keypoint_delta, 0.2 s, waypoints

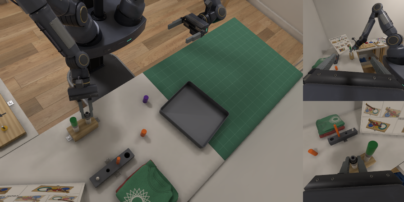R -115 831 368, 22 65 -72, -96 0 -29, 23. L 239 627 693, -81 11 -58, -55 22 81, 110. Base. Camera 1726, 16 86 48, 98 -18 0

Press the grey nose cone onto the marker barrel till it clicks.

R500506500479500494522500507 L500500500500500500500500500
